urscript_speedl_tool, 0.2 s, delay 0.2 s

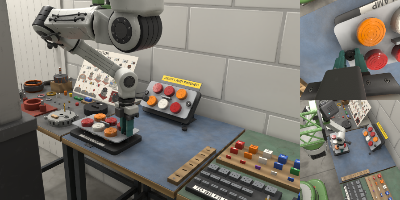R -85 543 1094, 0 100 1, -68 0 73, 25. Base. Camera 613, 1 35 94, 100 -2 0

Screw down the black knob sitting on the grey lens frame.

speedl(in_tool([-0.006, 0.008, 0.005, -0.01, -0.01, 0.03]), a=5)
rq_move(201)
set_base([0.000, 0.000, 0.00])
